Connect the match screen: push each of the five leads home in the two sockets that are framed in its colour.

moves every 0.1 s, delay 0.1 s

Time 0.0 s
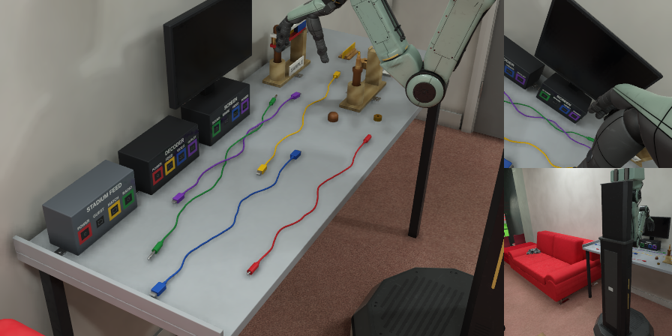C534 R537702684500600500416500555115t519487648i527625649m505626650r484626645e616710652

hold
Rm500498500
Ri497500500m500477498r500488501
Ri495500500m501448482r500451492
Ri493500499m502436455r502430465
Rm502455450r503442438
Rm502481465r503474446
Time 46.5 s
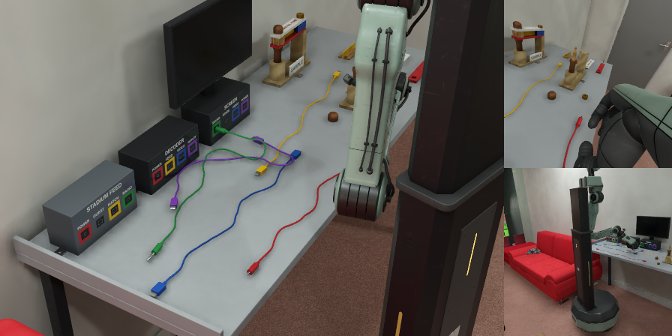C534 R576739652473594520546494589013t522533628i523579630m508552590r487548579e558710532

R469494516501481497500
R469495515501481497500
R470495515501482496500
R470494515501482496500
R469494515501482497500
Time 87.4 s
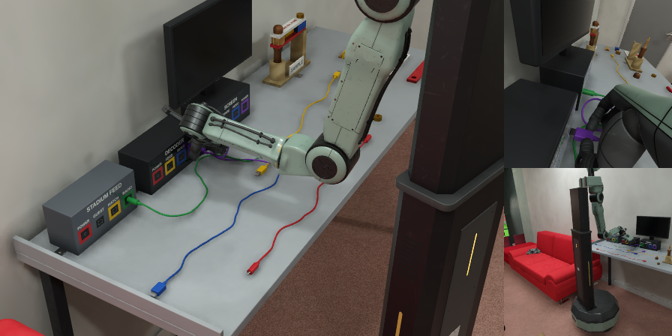C534 R469761650471592527563497577004t522538628i525569631m508554576r487552567e546711568

R497500501t501507498r500500501
R498500501t501509497i501490495
Rt501510496i502489494
Rt502512495i503488493
Rt502513495i503486492
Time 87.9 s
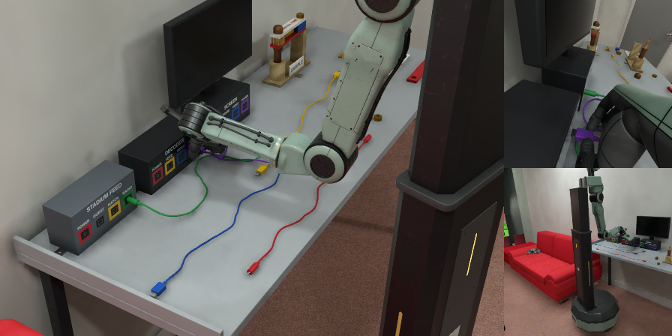C534 R469761650471592527563497577004t522539628i525569631m508554576r487552568e545711569

Rt503515494i503485491
hold
hold
R497500500500500500500t504517492i496483489
R496500499t506524486i495477484
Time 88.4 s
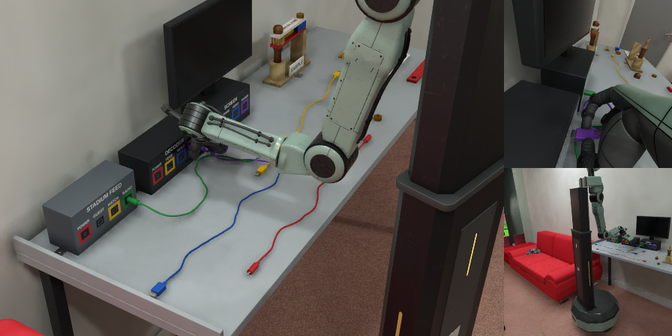C534 R469761651471592527564497577002t520540628i534568630m508554576r487552568e545711569

Rt507525485i499476482
R498500500500501500500t507527484i505473481
R498500501499501500500
R497500502
R495501503
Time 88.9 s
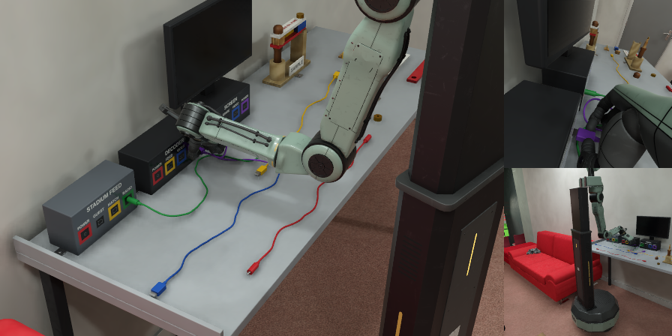C534 R468761650472592527564497576003t520540629i525570631m508554576r487552568e544710569

R495501503500501500500
R495500503
R494500503
R493500504
R492500504
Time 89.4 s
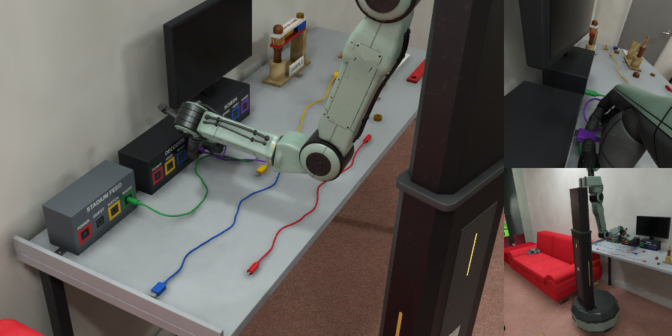C534 R468761651472592528565497576003t519540629i525570632m508554576r487552568e543710570

R491500504500501501500t509527484
R492501504
hold
Rt507527484
hold
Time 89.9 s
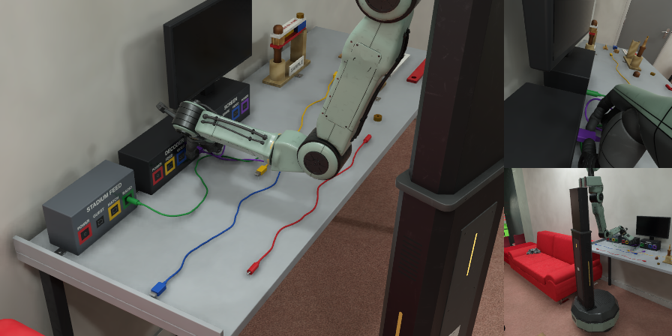C534 R467761651472592528566497575003t519540628i525570632m508554576r487552568e542710570

hold
R493501503499497500500
R492501504500495500500
R492501504500496500500
R492501504
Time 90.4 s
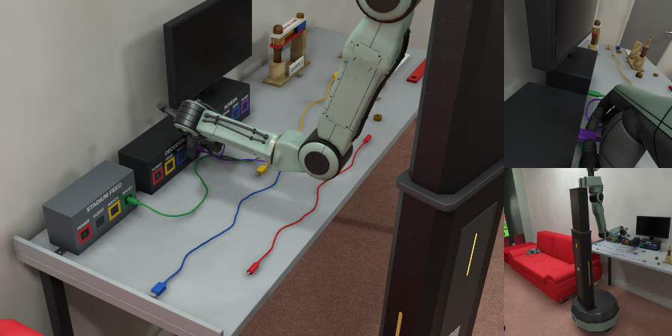C534 R466761652471592527563498578002t518540628i524570632m508554576r487552568e542710570

R492500504500500500500
hold
hold
R493500503t504514493i503485491
R494500502t501500500i500499500
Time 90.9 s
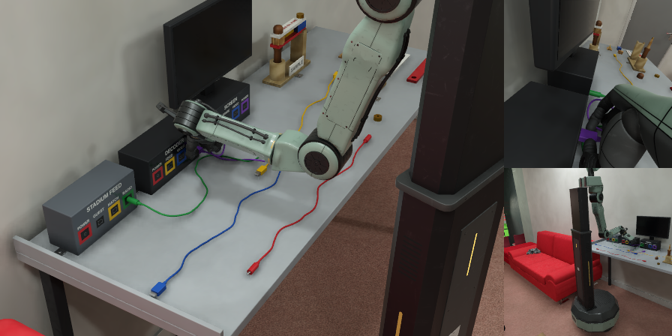C534 R466761652471592527563498577002t518540628i525570632m508554576r487552568e542710570

R496500501t500499500i499500500
R498500500i499501500
R501500498t500499500
R502498497t500498500i500500499
R504495497t500495500i500504499m500500501r500500501
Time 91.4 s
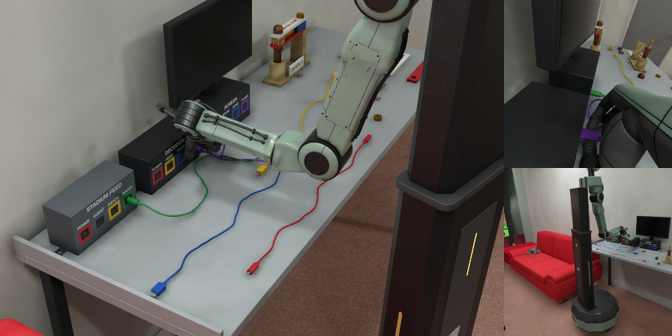C534 R466760651471592526563498578005t517539628i524573633m508554576r487552568e543710570

R505491497t503493501i500508498m500499506r500498505
R508484495t504496501i500508498m500498509r500497508
R513478494t503499500i499503499m500498509r500497508
R520476498t502501500i500499500m500500507r500499506
R527477504500499500500i500498500r500500504
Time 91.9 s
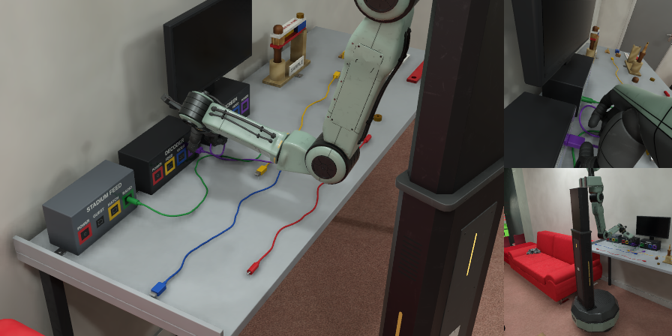C534 R472751649471592526563498578013t521533629i523580630m508551587r487548577e548711567

R534481514m500501503
R539489521499499500500
R541498525499499500500
R541504526500498500500
R540510525
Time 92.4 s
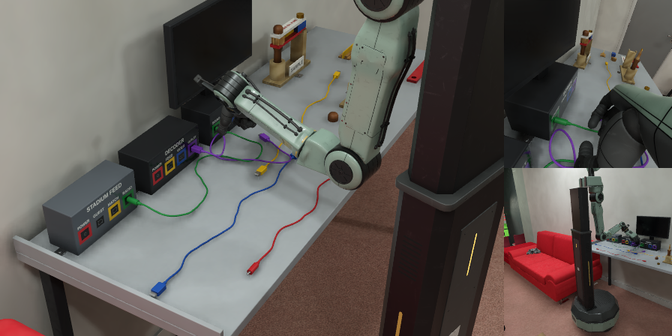C534 R493746660469592524560499580012t522534629i523579630m508552589r487548579e559713564

R540515524500499500500
R538522523500499500500
R535526522500499500500
R527523517
R519518511
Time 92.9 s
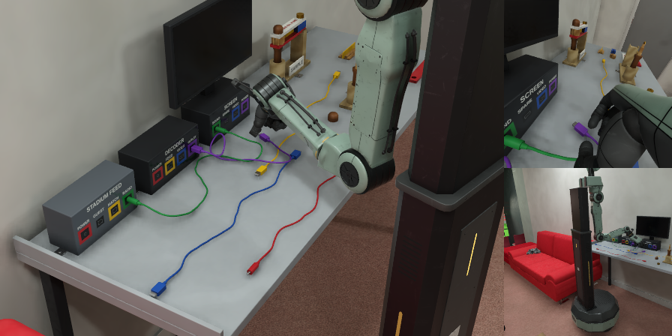C534 R513757672468592522558501581012t522534629i523579630m508552589r487549579e564713560

R509510505501500500500
hold
R500500500
hold
R500500501500501500500t500498500i499502500
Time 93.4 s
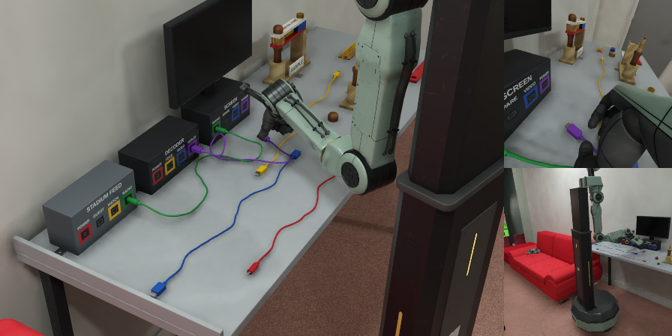C534 R515760673468592523558500582012t522534629i523579630m508552589r487549579e565713560

R500501501500504500500
R500502502500508500500
R501503503500512500500
R501503504500515500500
R501505505500515499500
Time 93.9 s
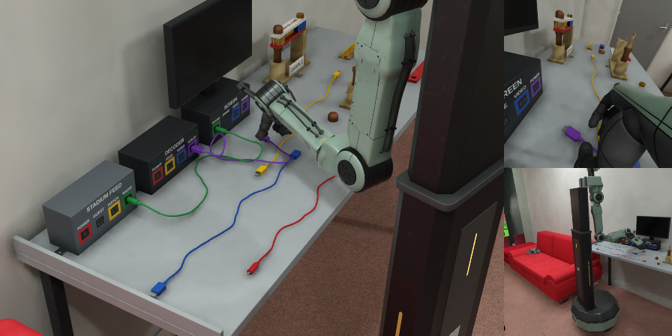C534 R516761674472592528572500570015t522532629i523581630m508552589r487549579e562713564

R500507506500513499500
R498510507500509500500
R496512507500505500500
R495512506
R496511505
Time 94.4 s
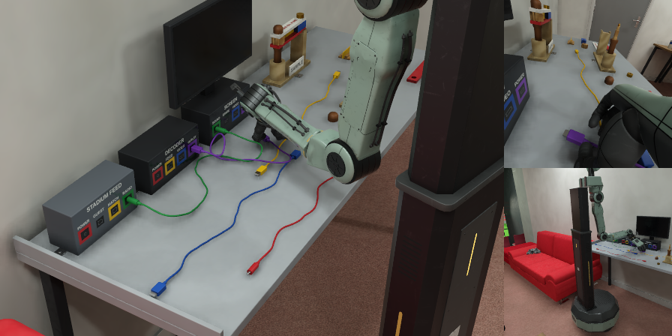C534 R515766678477592532581500558015t522532629i523581630m508552589r487549579e557712570

R497509505
R497507504
R498505502
R498504502
hold
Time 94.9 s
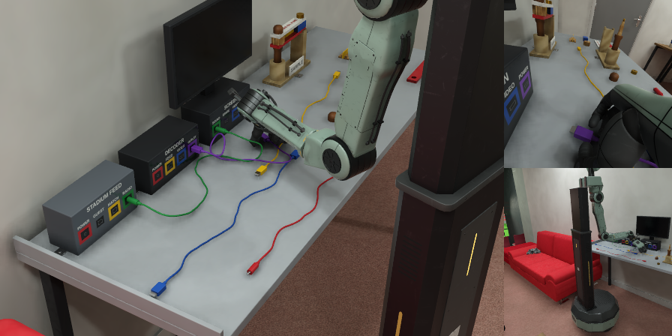C534 R514770680477592532581500558015t522532629i523581630m508552589r487549579e555712572

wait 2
Rt500503500i500497500
Rt501505500i501495500
Rt500504500
Ri501495500
Rt500501500i500495500
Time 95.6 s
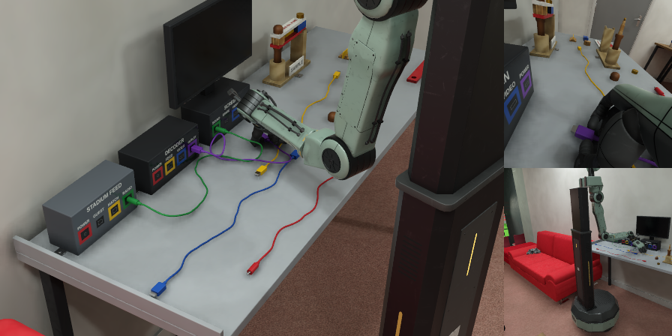C534 R514770680477592532581500558008t522537629i524576631m508552589r487549579e555712572

Rt500501500i500495500
Rt500502500i500495500
Rt500503500i501495500
Rt500501499i500498499
Rt501506497i501493496m500500497r500500498
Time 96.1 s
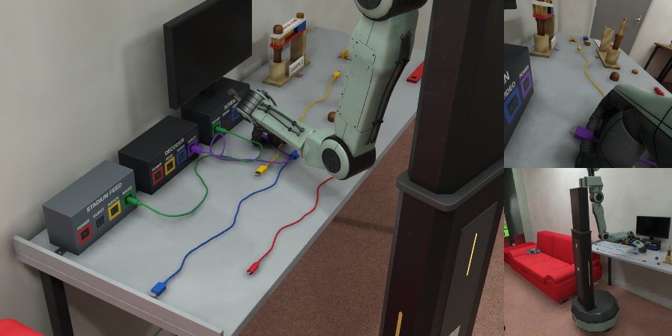C534 R514770680477592532581500558004t522538629i524571631m508552589r487549579e555712572

Rt501512494i502489493m500500496r500500496
Rt502513494i503488493
Rt502515494i503486493m500500496r500500497
Rt502514494m500500496r500500497
Rm500500496r500500497
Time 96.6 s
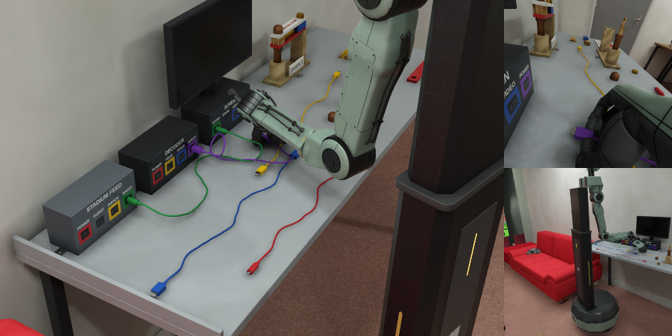C534 R514770680477592532581500558002t522540628i526570631m508553583r487549574e555712572

Ri501486492m500500496r500501497
Rm500500496r500501497
hold
R500499500m500501497r500501497
R500497500
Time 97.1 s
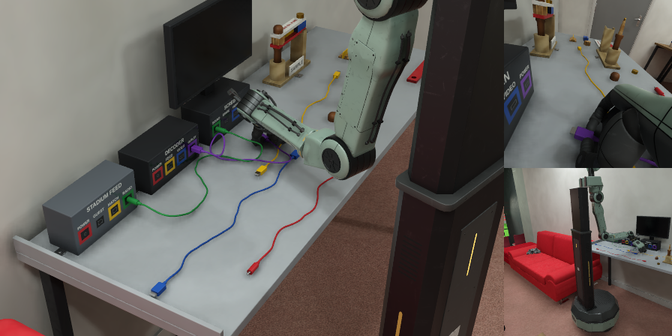C534 R513770680477592532581500558003t522539628i524570631m508553577r487550569e555712572

R500493500
R500488500m500501499r500501499
R501482501500498500500
R501476504500495500500
R502474511500492500500
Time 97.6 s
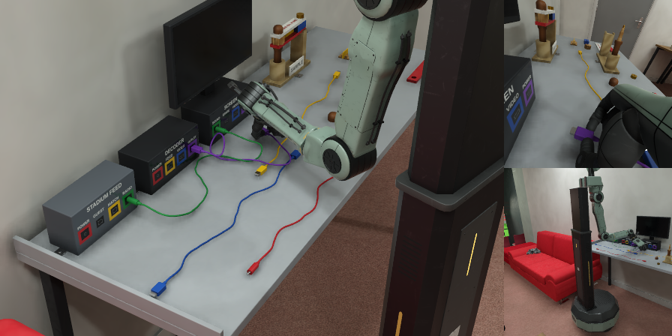C534 R514762681476592531579500561004t522539628i524570631m508554576r487551568e556712571

R502476519499489500500
R503483526500487500500
R504491532500485500500
R503500532500485500500
R500505530501487500500
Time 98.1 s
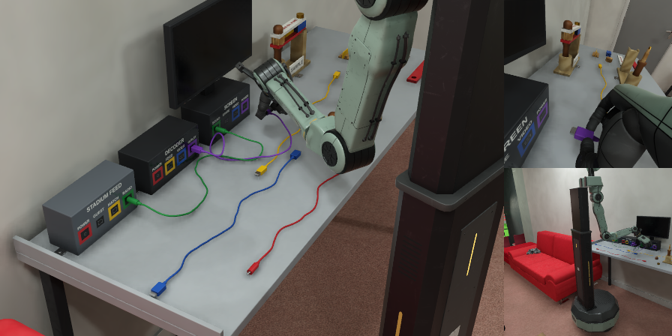C534 R515755695469592523561500579004t522539628i524570631m508554576r487551568e555711579

R496510524501491500500
R491513517500495501500
R490513511500498500500
R491510507501499500500
R493506503
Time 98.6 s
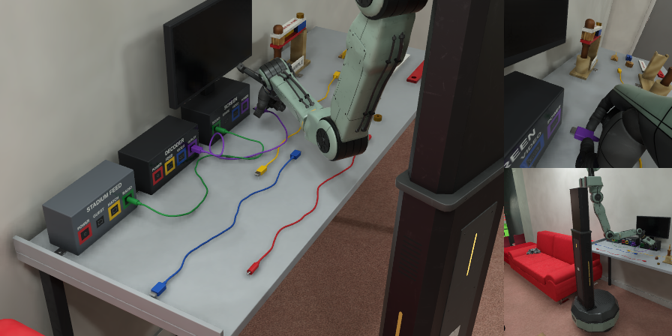C534 R511761704467592520553500585004t522539628i524570631m508554576r487551568e553709586

hold
R500500500
hold
hold
R494499504501502499500
R489498508502504498500
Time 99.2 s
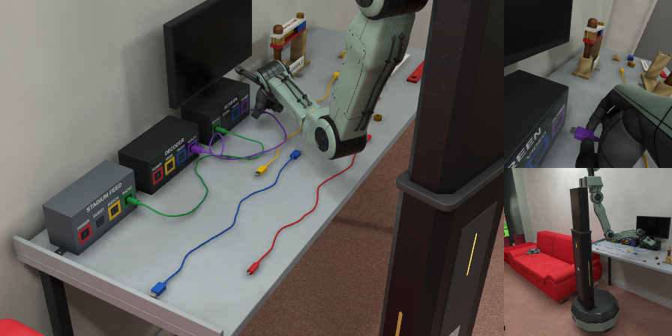C534 R509761706468592522554498584004t522539628i524570631m508554576r487551568e552708587

R489499508502503498500
R492500505
R495500503
R496499502
R496499502
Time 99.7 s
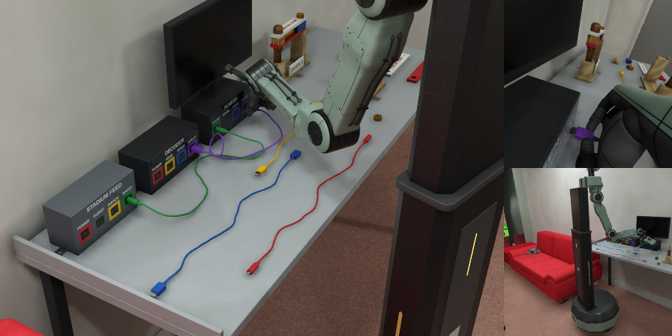C534 R505761708470592524556497583004t522539628i524570631m508554576r487551568e549706591

R496500502
R497500502
hold
hold
hold
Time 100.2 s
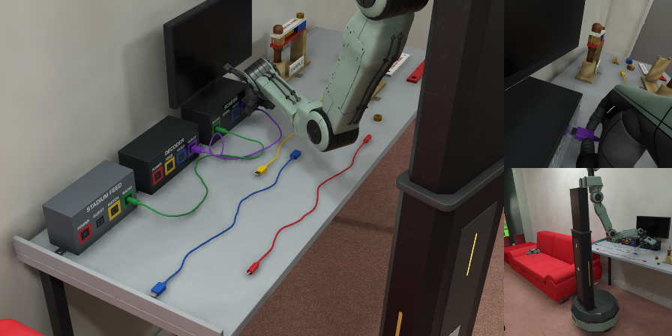C534 R505761709470592524556497583004t521539628i524570631m508554576r487551568e548706591

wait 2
R498500500500501500500
R497500500500502500500t505521490i505479486
R497500501500502500500t505526486i506475482
R497500501500502500500
R496500502499502500500t505527485i506474481
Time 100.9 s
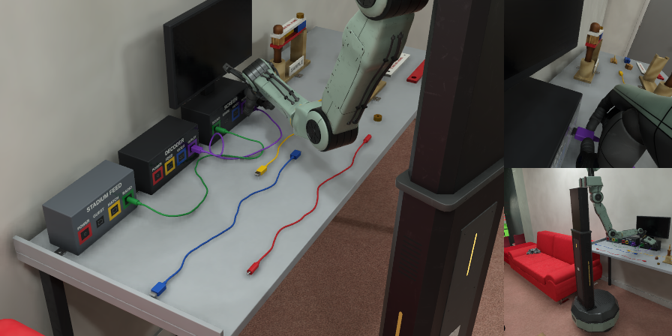C534 R505761708470592525559497581004t521539628i524570631m508554576r487551568e548706592

R495500503499502501500
R494500503
R493499503500501500500
R494499503500502500500
R493499504500502500500
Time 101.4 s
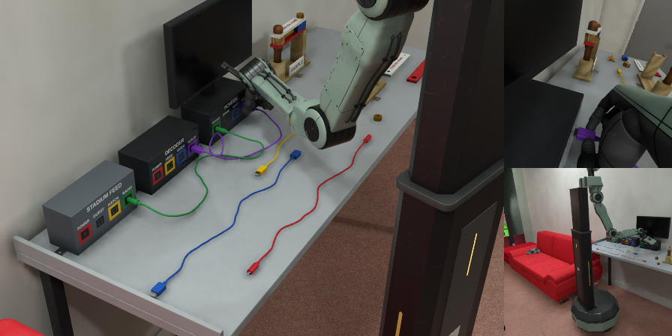C534 R504761709471592525562498579003t520540628i524570631m508554576r487551568e546705593

R492499504
R491499504500501500500
R491499504500502500500
R491499505
R492499504500501500500t509527485i506473481
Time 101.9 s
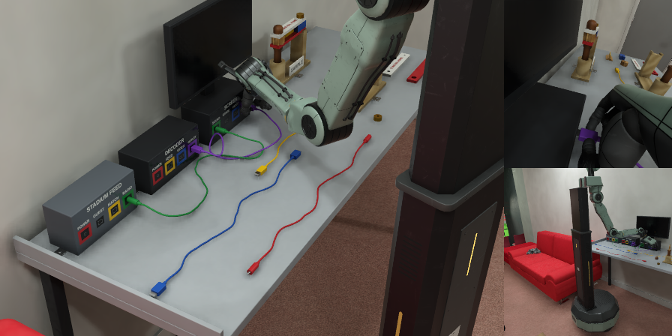C534 R502761710472592526564498577003t519540628i524570631m508554576r487551568e545704595

R493499504501501500500
R494498504501501500500
R494498504
hold
hold
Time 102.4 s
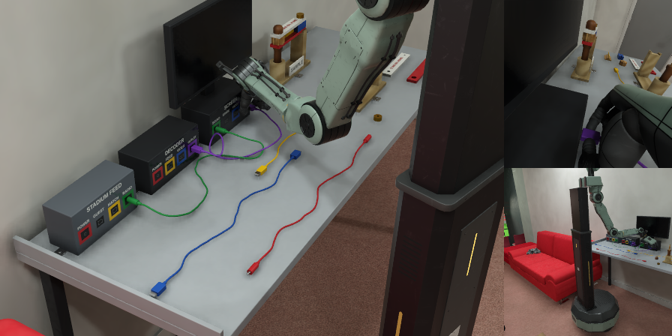C534 R502761710472592527565498576003t519540628i524570631m508554576r487551568e544704595

hold
R495498503t505514494i503485492
R496498501t500501500i500499500
R498498500t500499500i500501500
R500498499500499500500t500499500
R504499497501496499500t501499500
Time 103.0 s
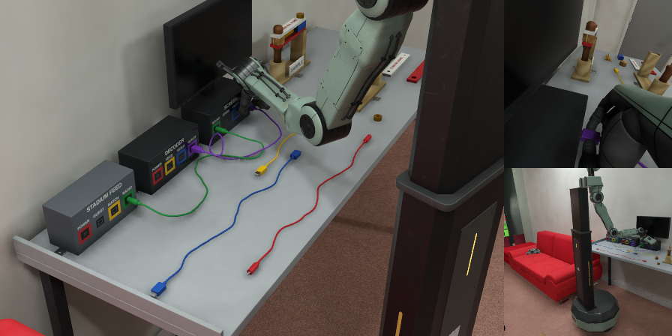C534 R502760710472592527565497576005t518539628i524572632m508554576r487551568e545704594

R508499495503492498500t501499499i500500499
R511499494504491498500t500495499i499504499m500500501r500500501
R512500493504492498500t502492502i499509499m500499506r500498505
R511502493502495498500t502494501i499507499m500500507r500497508
R510504495501497499500t503499500i500503499m500500507r500498508
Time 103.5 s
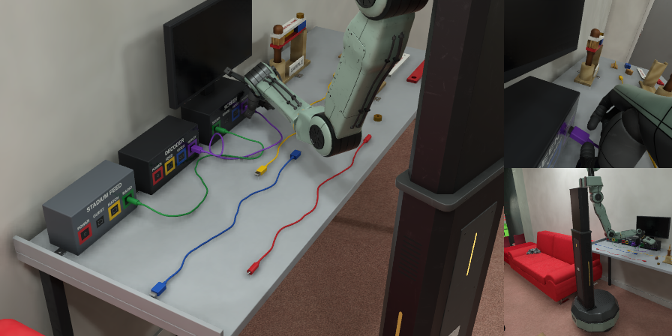C534 R508761706472592528553491584017t521531629i523580630m508554582r487549574e550708587

R505502498t501502499m500500506r500499506
Rt501503500i500499500m500499505r500500504
R500500499m500499504
Rm500499503
R500500500
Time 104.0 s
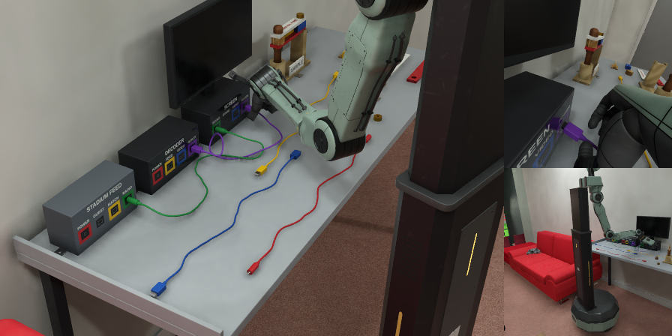C534 R509761706472592528552490585012t522534629i523579630m508552589r487548579e552709585

hold
R499502499t500502500i500497500
R497506496501499500500t500504500i501495501
R497506495i501495500
Rt500503500i501495500
Rt500502500i500495500
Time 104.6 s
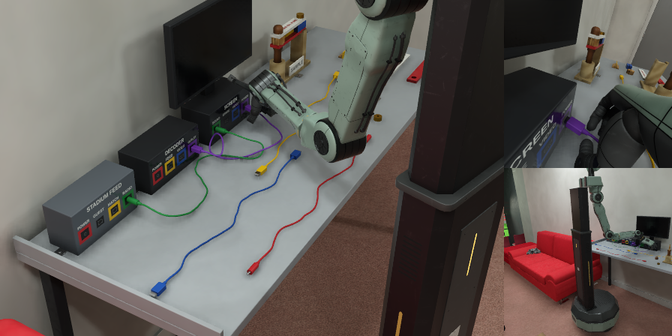C534 R508763704471591529552489585006t522538629i524573631m508552589r487548579e552709584

Rt500502500i500495500
Rt500502500i501495500
Rt500503500i501495500
Rt500504500i501495500
Rt500505500i500495500
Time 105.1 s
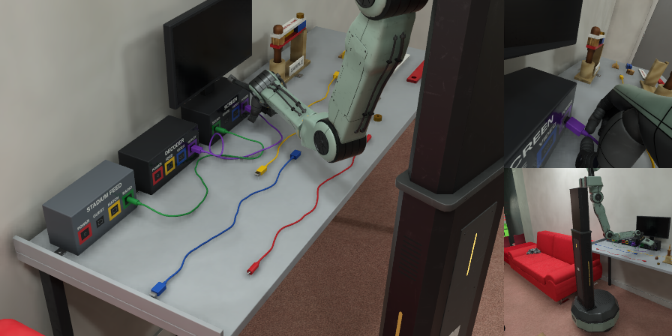C534 R508763704471591529552490585000t522542629i525565631m508552589r487548579e552709584

R500499502t500505500i500501500
R500497504t500501499i500498499
R500495505t501509495i502490495m500500498r500500499
R499495505t503516490i504482489m500499496r500500496
R497497504t504522487i505479486
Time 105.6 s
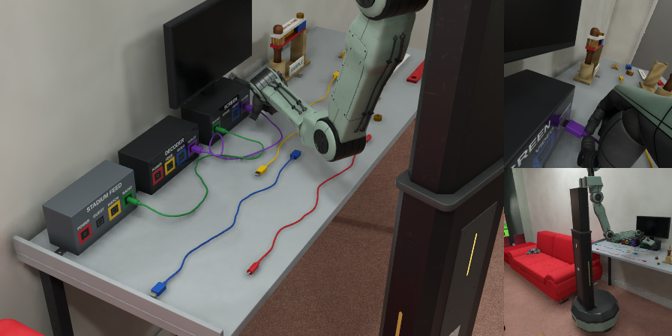C534 R509762706472592529552490585000t522544628i525563631m508552587r487548578e552709585

R494499503m500500496r500500496
R493500503i504481487m500500496r500500497
R492499504m500500496r500500497
R491499505m500500496r500501497
R490499505m500500496r500501497
